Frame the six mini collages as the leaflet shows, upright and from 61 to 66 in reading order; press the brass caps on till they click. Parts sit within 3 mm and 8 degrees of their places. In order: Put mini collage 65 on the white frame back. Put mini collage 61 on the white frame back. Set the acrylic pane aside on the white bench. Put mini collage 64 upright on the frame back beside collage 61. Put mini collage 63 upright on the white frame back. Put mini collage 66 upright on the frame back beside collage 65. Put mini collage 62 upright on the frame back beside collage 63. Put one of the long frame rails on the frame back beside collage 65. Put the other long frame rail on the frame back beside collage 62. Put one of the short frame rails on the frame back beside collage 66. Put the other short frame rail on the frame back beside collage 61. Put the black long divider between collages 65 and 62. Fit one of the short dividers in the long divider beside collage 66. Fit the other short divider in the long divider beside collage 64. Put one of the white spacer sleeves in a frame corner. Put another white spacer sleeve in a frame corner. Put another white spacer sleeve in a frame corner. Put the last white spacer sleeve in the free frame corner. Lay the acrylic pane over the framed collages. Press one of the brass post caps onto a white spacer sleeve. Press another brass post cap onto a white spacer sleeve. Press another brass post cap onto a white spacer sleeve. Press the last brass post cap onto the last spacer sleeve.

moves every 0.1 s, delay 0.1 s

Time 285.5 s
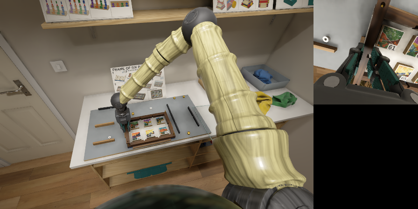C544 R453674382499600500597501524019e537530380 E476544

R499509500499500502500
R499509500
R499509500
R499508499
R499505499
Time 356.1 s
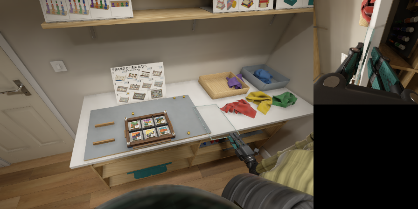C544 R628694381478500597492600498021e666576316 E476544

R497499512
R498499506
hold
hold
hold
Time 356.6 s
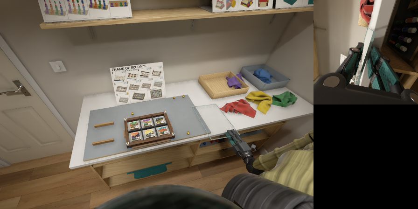C544 R626694383478500597492600498021e665576315 E476544

R497498498
R497498499501500500479
hold
hold
hold
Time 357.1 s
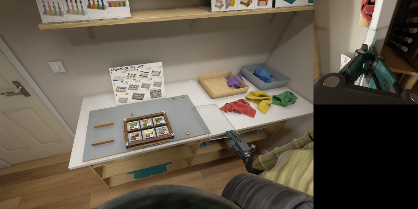C545 R624694382478499597492600499004e663576315 E476544

hold
hold
hold
hold
R499492499
R499483499
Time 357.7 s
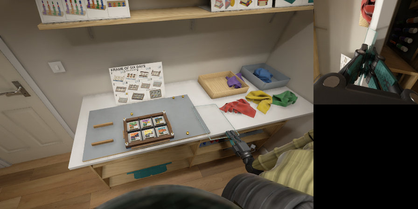C545 R624693382478500598492600499004e661574316 E476544

R498469500500499500500e483469529
R496458501e477462534
R492448502e472456535
R486448502e473460528
R473458506503496501500e482471516
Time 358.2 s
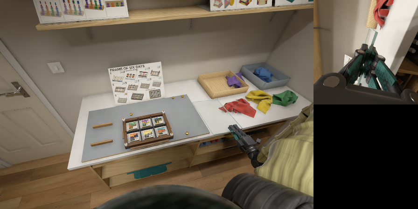C545 R619670381477502597493600496004e643550335 E476544

R462473509503492501500
R458486510503489500500
R459495510502487500500
R461499510501486501500
R464500511502486501500e501510502
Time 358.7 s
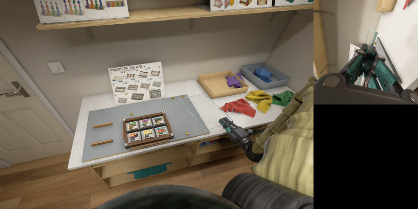C545 R601665386458501591494600496004e638543343 E476544

R466501510502485501500e501510502
R468501509501485501500e499509504
R469501510501485501500
R470502510501485501500
R472502510501485501500
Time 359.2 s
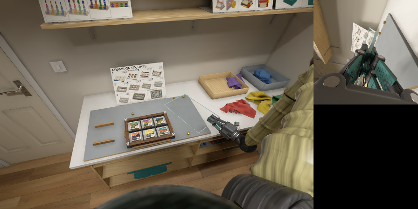C544 R585665394432500573497600496004e639545349 E476544

R472501510501485501500
R471501509501484501500
R469499508501484501500
R467497507502484501500
R467497506502485501500
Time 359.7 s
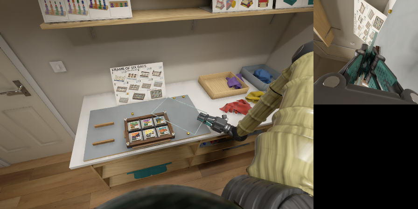C544 R569666397414500551498600497004e626545357 E476544

R467498506501485501500
R467498507501485500500
R467499507501485501500
R468499507501485501500
R468499507501485501500
